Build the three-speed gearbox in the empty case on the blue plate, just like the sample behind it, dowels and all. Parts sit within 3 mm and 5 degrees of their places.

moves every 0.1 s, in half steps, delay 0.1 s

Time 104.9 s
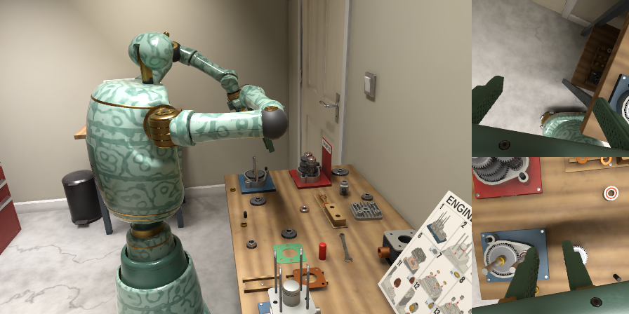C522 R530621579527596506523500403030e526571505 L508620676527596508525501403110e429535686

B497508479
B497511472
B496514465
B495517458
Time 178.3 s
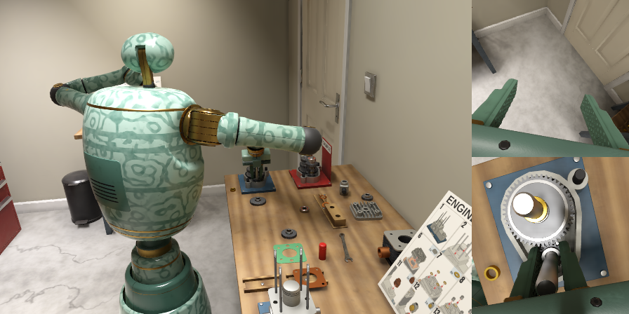C522 R516658599499596528600500506023e555593524 L406593693542571557580500440079e320566630

R498506499500500500508
R500498500500500500500
R500470500
R500442500
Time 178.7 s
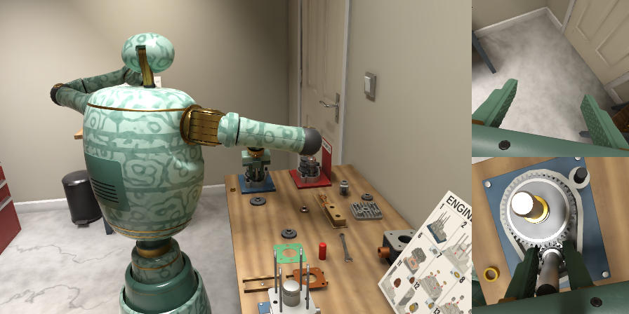C522 R516659599498596527600500506031e555594524 L406593693542571556580500440079e320566630

R500424500
R501416498500500500540
R501422498500502500540
R507432498500502500540
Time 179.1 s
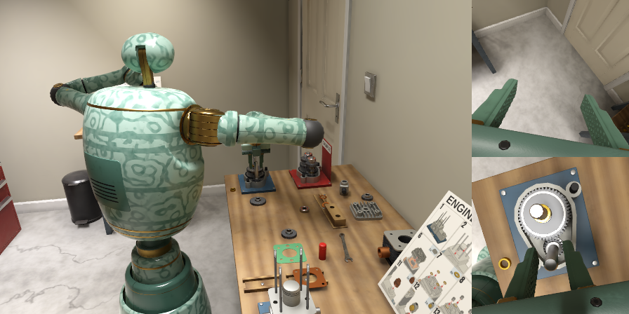C522 R516644599498596528600500505033e556586524 L406593693542571557580500440079e320566630

R531446493498508499532
R559458487498512499500
R581464481500518500500
R597466478500520500500
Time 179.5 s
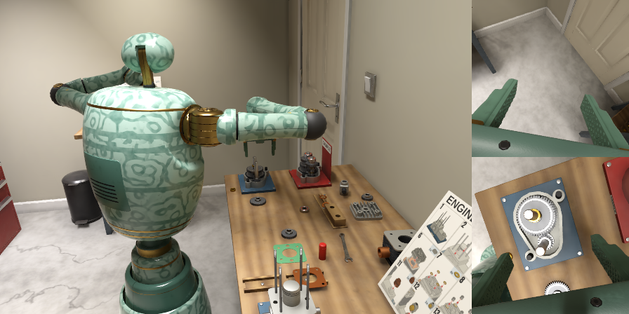C522 R522632598500596527600500500096e558579520 L406593693542571556580500440079e320566630

R604468476500522500500
R603472478500522500500
R605474478500522500500
R606476477500522500500
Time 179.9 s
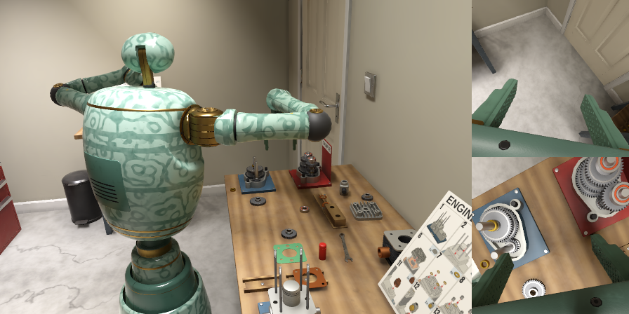C522 R543625594504596527599501485096e558576509 L406593693542571557580500440079e320566630

R604478476498522499500
R606480477499522497500e498488480
R606484477501522498500
R606490477501522498500
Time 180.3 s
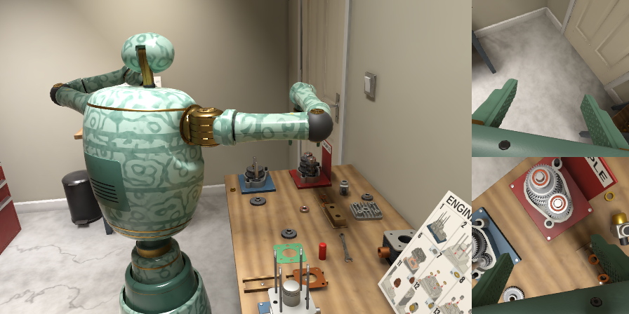C522 R566621589508596526595500469096e558574503 L406593693542571557580500440079e320566630

R608498477500522500500
R605510478500522500500
R594530479501520498500
R581552481499518497500
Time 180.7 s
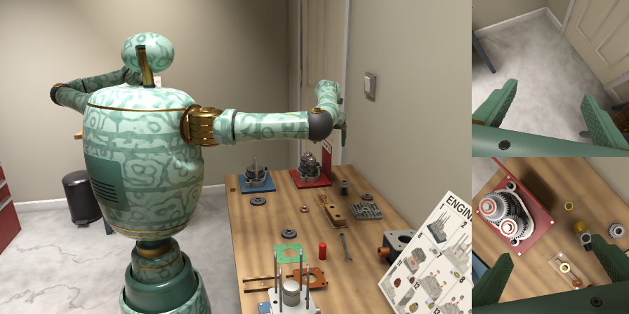C522 R589620584511596524589501454096e558574504 L406593693542571557580500440079e320566630

R561578486499518497500
R540596492501516498500
R520606496501514498500e498532512
R509604499501512498500e498532514
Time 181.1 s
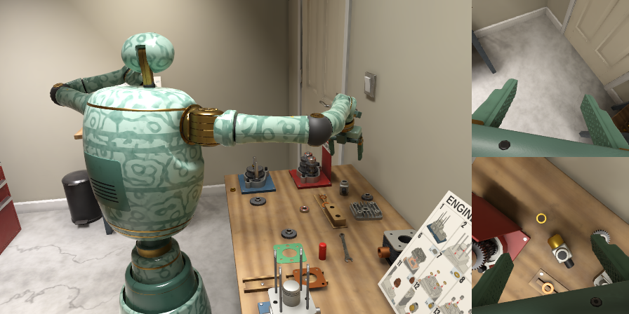C522 R603635581515596522582501443096e558580507 L406593693542571557580500440079e320566630

R502588501501510498500e498530514
R498570499501508498500e498524508
R497538501
R498512499500502500500
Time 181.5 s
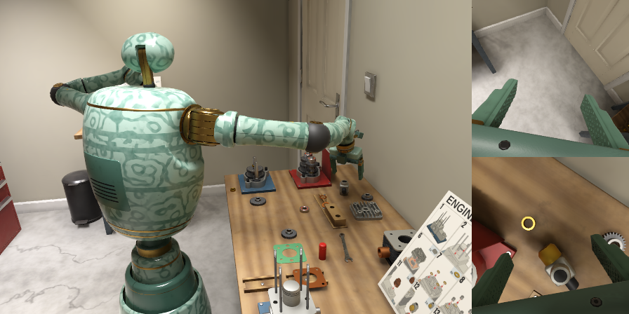C522 R604654581517596521577500437096e557586510 L406593693542571556580500440079e320566630

R498500499
hold
hold
hold
R517512520
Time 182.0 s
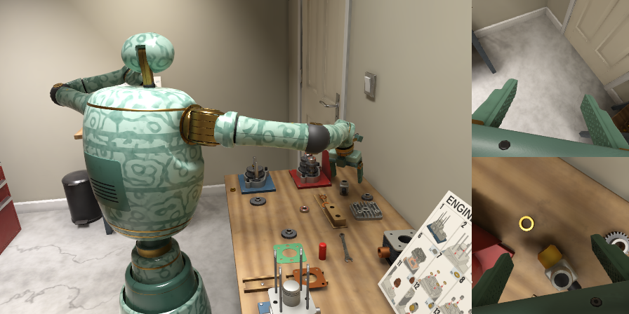C522 R604656581517596521577500436096e557586510 L406593693542571557580500440079e320566630

R534526540
R532538544
R526542531
R514538515
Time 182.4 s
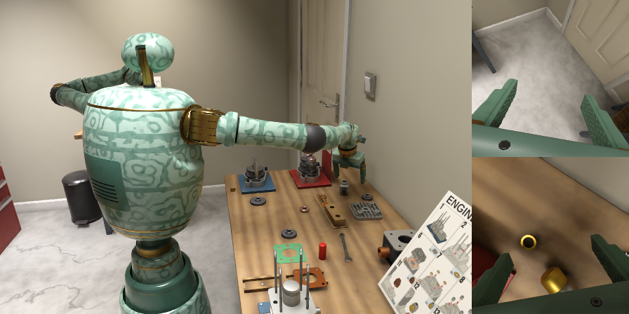C522 R609661587517596521577500436096e556590521 L406593693542571557580500440079e320566630

R503530505
R500520500
hold
hold
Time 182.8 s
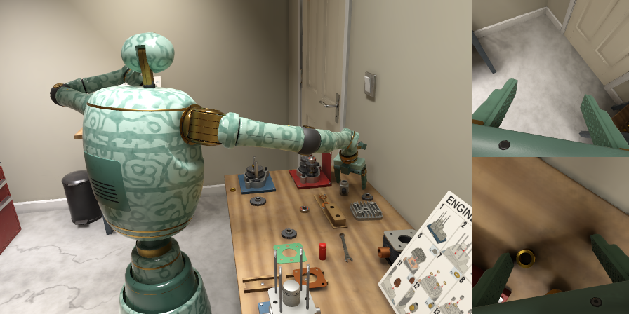C522 R611667589517596521577500436096e554594527 L406593693542571557580500440079e320566630

R500498500503500499460
R500498500503500499460
R498498499500500500460
R498500499500500500460
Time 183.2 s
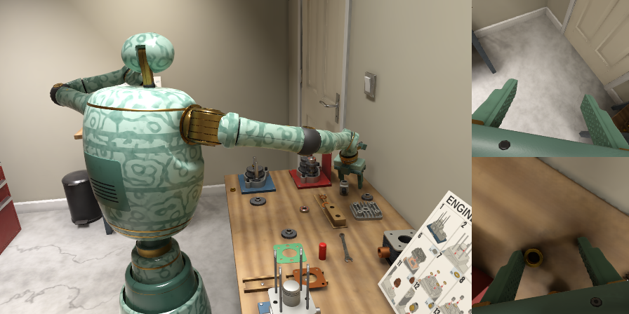C522 R611667589518596522577500436056e554594526 L406593693542571557580500440079e320566630

R500500500500500500460
hold
hold
hold
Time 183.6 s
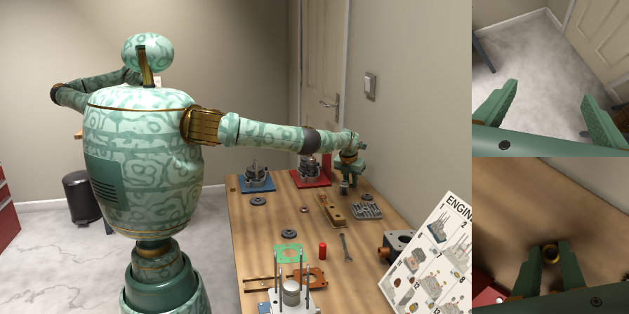C522 R611667589518596522577500436021e554594527 L406593693542571557580500440079e320566630

R497478497
R494456492
R481448475499500502500
R466454460
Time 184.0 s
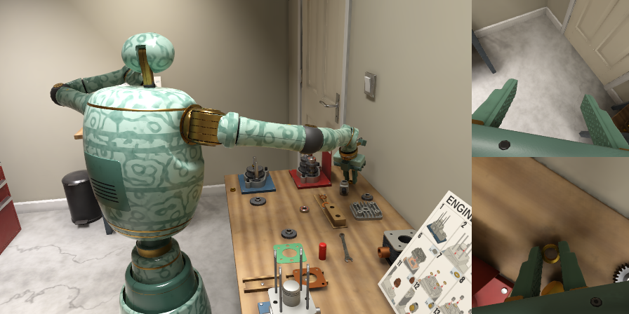C522 R610662588518596522577500436021e555592523 L406593693542571557580500440079e320566630

R466462460497498501500
R475462471e505472456
R485444489499494502500
R486420498499488502500
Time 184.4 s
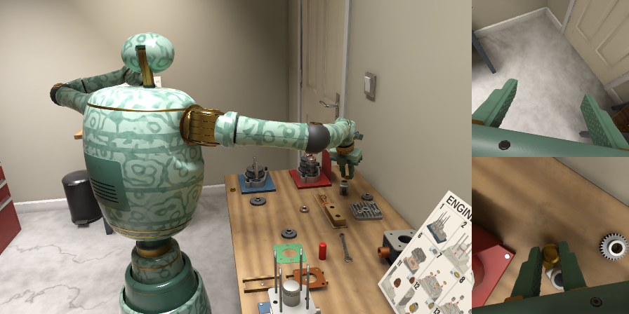C522 R604653581517596521578500437021e557586510 L406593693542571557580500440079e320566630

R471408506500484500500
R448412511500482500500
R423430518500480500500
R406450521500476500500
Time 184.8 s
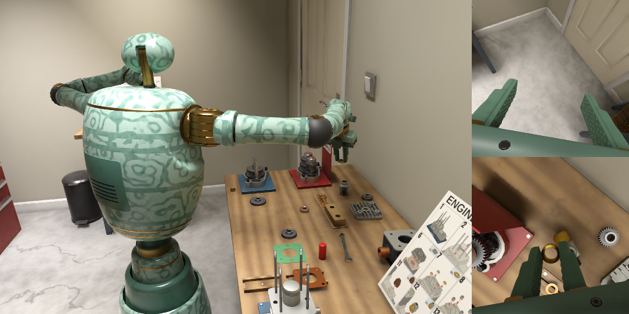C522 R596635582515596523585499447021e558580505 L406593693542571557580500440079e320566630

R395466522499474502500
R392476523499474502500e499486496
R387482526499474502500
R385486525501474503500
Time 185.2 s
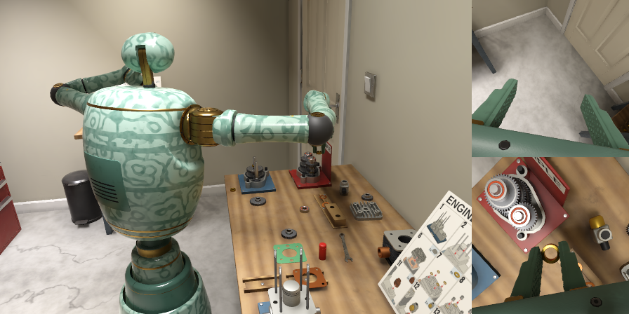C522 R574628587511596525593499463021e557577502 L406593693542571557580500440079e320566630

R385492525501474503500
R387494526500474500500
R387496526500474500500
R385498525501474503500
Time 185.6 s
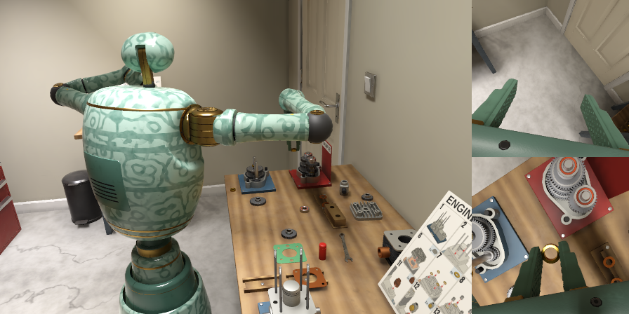C522 R550626592506596527598499481021e558576505 L406593693542571557580500440079e320566630

R385500525501474503500e502496549
R388506524499474502500
R399516521500478500500
R413526517500480500500
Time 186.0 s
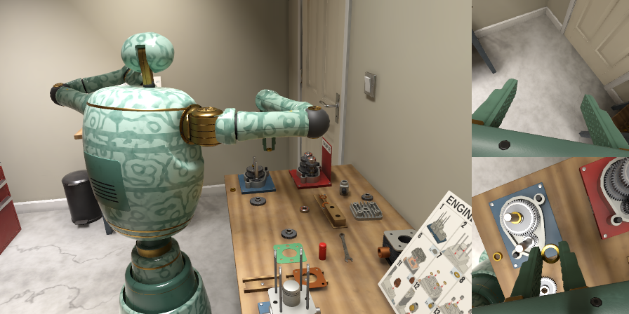C522 R527627597500596528600500500021e558576515 L406593693542571557580500440079e320566630

R444536512501484503500
R473540506501490503500
R492528500
hold
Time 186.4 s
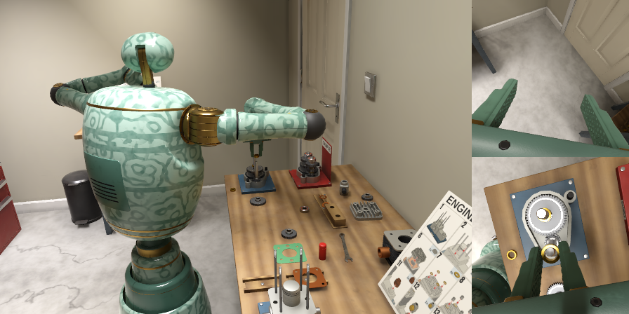C522 R516635599497596528600501509021e557580523 L406593693542571557580500440079e320566630

hold
hold
R499504497
R497510495
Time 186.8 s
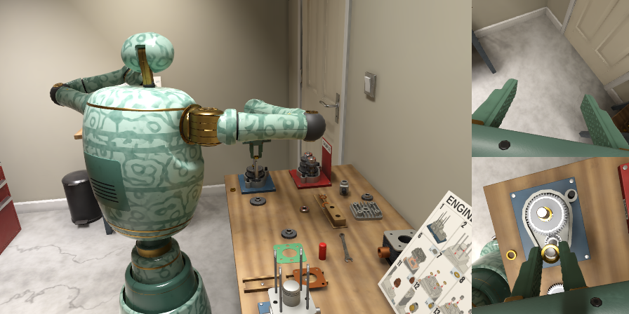C522 R516635599497596528600500509021e557581523 L406593693542571557580500440079e320566630

R497512495
R499512497
R498512499501500498500
R500512500
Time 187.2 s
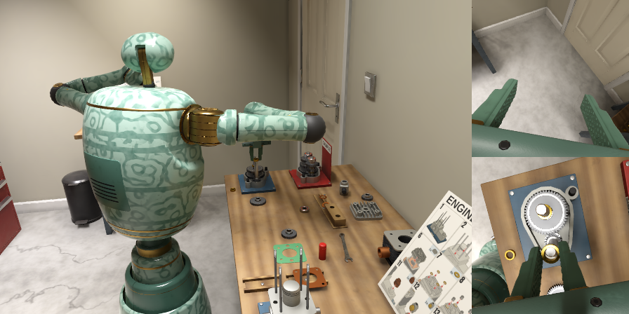C522 R516638598497596528600500509021e557582522 L406593693542571557580500440079e320566630

R500512500
R501512498
hold
hold
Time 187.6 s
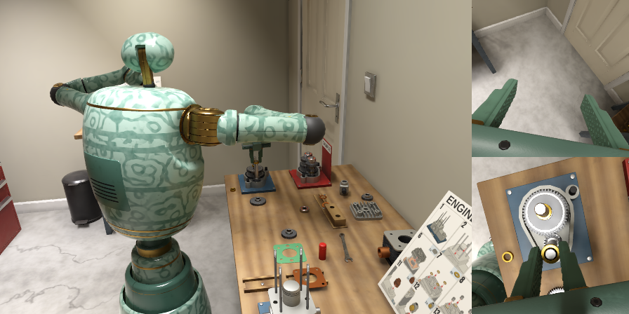C522 R516641598498596528600500509021e557584523 L406593693542571557580500440079e320566630

hold
R498526499
R498552499
R498562499
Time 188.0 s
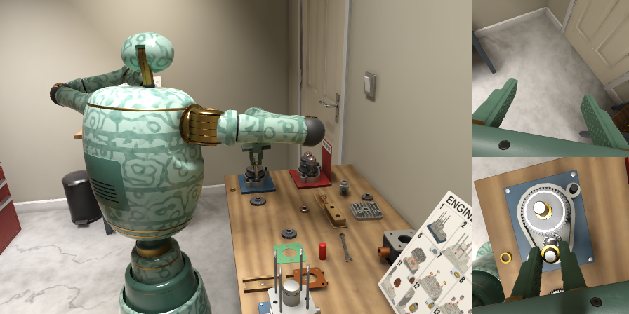C522 R516644598498596528600500509021e556585523 L406593693542571557580500440079e320566630

R499560497
R499546497
R499530497
R498514499
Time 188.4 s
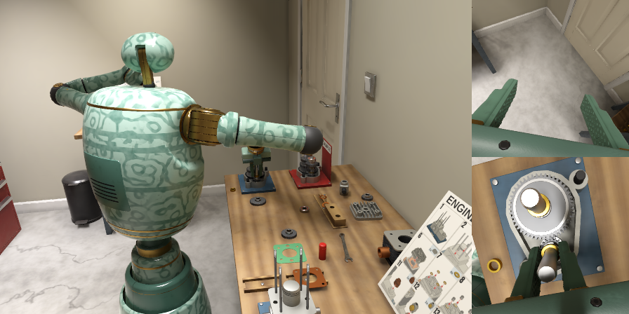C522 R516655598498596528600500509021e555592522 L406593693542571557580500440079e320566630

R499506497
hold
hold
R499506497498500499510
R499506497498500499509
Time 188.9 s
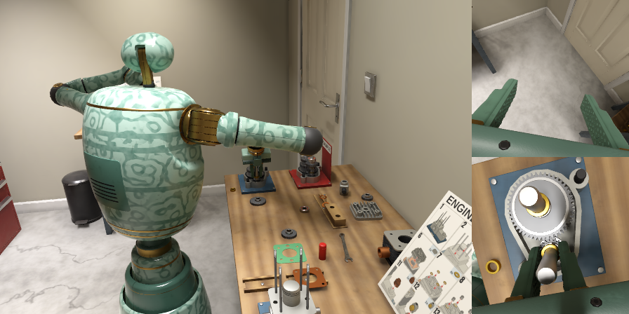C522 R516656598498596529600499509022e555593522 L406593693542571557580500440079e320566630

hold
R500498500
R500494500
R500470500
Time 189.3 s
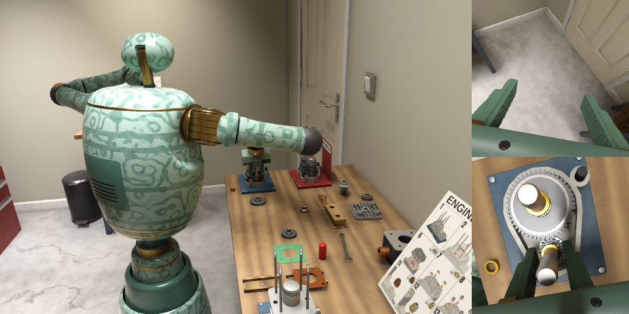C522 R516657598498596528600499509030e555593522 L406593693542571557580500440079e320566630

R500440500
R500420500
R500412500500500500524
R505412497500504500500
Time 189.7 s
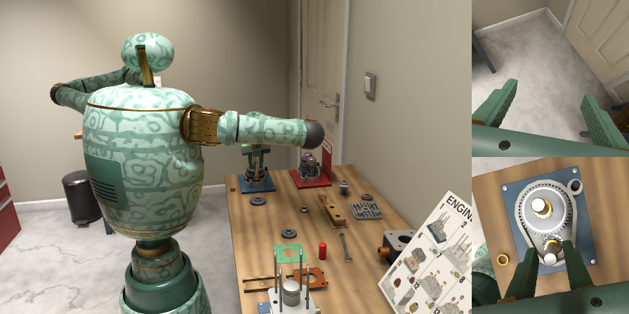C522 R516644598498596528600499509030e556587522 L406593693542571557580500440079e320566630

R514422494502512501500
R537446489502520501500
R561470479502526501500
R580488471502532501500
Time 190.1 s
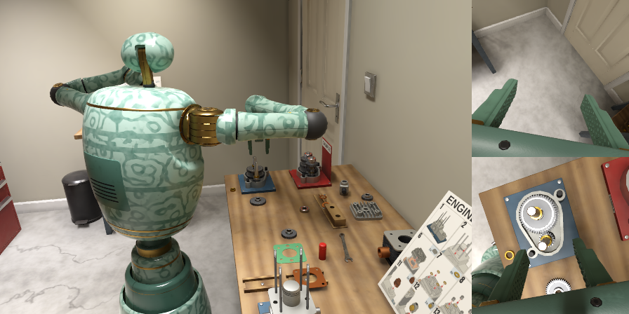C522 R521630596501596529600499499054e558579520 L406593693542571557580500440079e320566630

R592498466504536499500
R595508465504536499500
R597512465504538499500
R595514465503538499500
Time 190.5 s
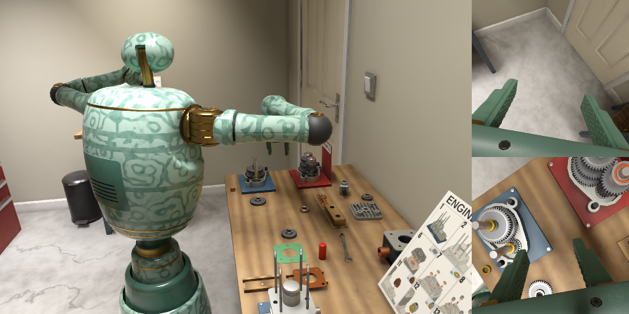C522 R540630590508595531596500473054e558578505 L406593693542571557580500440079e320566630

R597514463503538497500
R597514465503536497500
R595516465503536497500e493496469
R595518465503538497500e494494473
